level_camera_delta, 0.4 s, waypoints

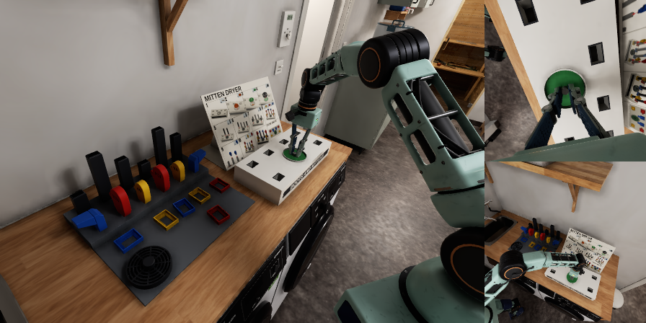R 255 508 809, 0 100 0, -79 0 61, 17. Base. Camera 604, 5 58 81, 100 -9 0

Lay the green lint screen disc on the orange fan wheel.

R501501501500500500512 B500500500
